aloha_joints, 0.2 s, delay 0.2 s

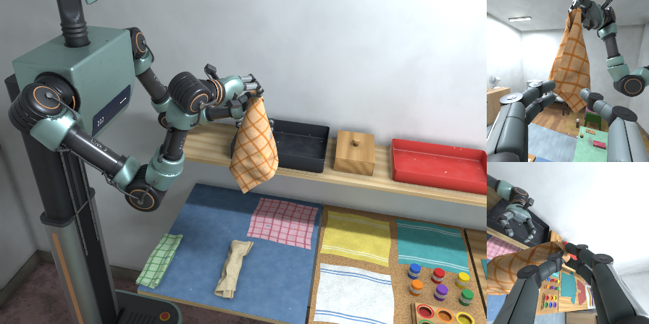R joints 45 -5 116 54 -100 11, 555 -22 1500, 44 84 -31, 56 2 83, 0, tips 0 -7 146, 12 3 148, -12 1 146. L joints 13 18 96 113 -72 16, 536 112 1313, 24 -95 18, -97 -24 0, 37, tips 0 28 146, 12 -27 147, -12 -27 147. Torso joints 939. Base. Camera 754 -1015 1975, -18 80 -56, 97 23 2
[0.231, 0.309, 1.674, 1.978, -1.253, 0.287, 0.30, 0.000, 0.028, 0.146, 0.012, -0.027, 0.147, -0.012, -0.027, 0.147, 0.792, -0.083, 2.024, 0.947, -1.753, 0.195, 0.00, 0.000, -0.007, 0.146, 0.012, 0.003, 0.148, -0.012, 0.001, 0.146, 0.939, 0.000, 0.000, 0.000]

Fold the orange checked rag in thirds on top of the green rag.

[0.246, 0.317, 1.649, 2.007, -1.321, 0.288, 0.30, 0.000, 0.027, 0.146, 0.012, -0.026, 0.147, -0.012, -0.026, 0.147, 0.773, -0.011, 1.985, 1.143, -1.680, 0.094, 0.00, 0.000, 0.011, 0.136, 0.012, -0.012, 0.140, -0.012, -0.011, 0.140, 0.939, 0.000, 0.000, 0.000]
